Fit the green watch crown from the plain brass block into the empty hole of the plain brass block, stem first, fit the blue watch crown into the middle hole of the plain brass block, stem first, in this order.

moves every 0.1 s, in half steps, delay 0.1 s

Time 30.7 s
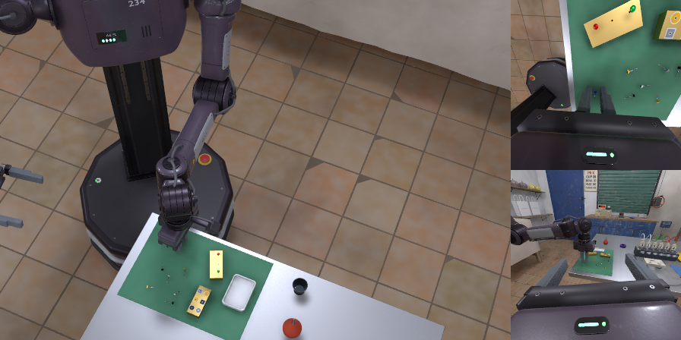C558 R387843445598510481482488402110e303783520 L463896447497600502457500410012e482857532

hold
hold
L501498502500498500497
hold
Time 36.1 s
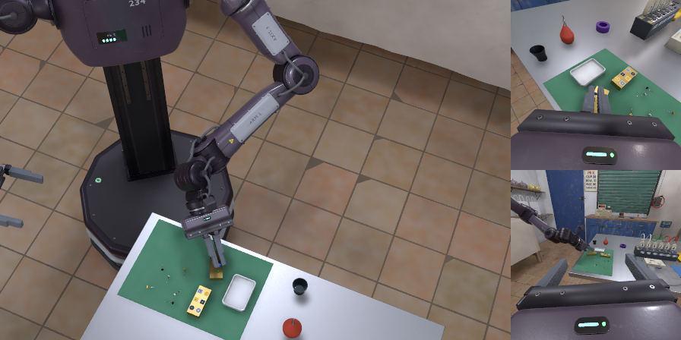C558 R387843445598510481482487402110e303783520 L487889429530557424407500463005e532840534

hold
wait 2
L498500507
L498500510
L498500510
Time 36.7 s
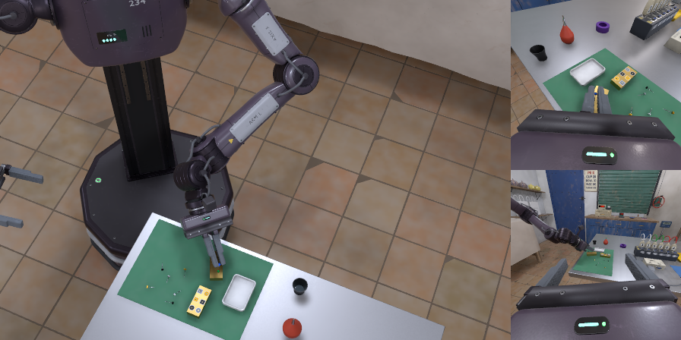C558 R387843445598510481482487402110e303783520 L487889429530557424407500464005e532840534

L498500510
L499500511500500500508
L501500507
L501502504
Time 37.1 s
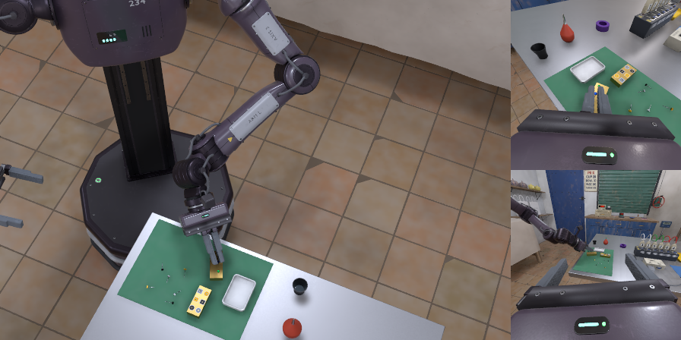C558 R387843445598510481482488402110e303783520 L486889431530557424407500464005e532840534

L500504503
L501506502
L501504502
hold
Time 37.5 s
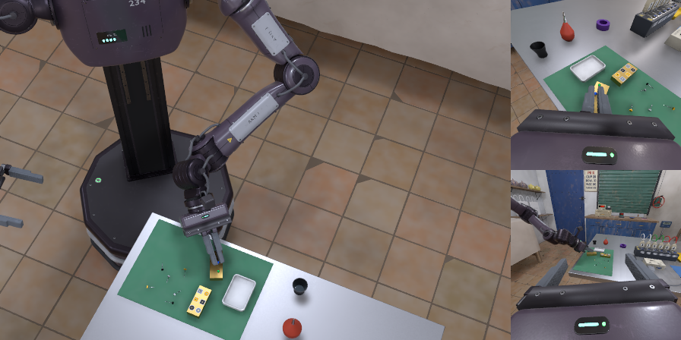C558 R387843445598510481482487402110e303783520 L486890431530557424407500463005e532840534

hold
L500500503500500500510
L500500503500500500505
hold
L501498502
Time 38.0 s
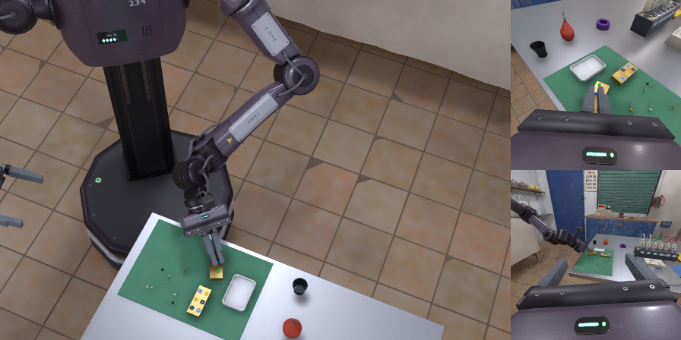C558 R387843445598510481482487402110e303783520 L486890431530557424407500463005e532840533

hold
hold
L501490504
L501472504
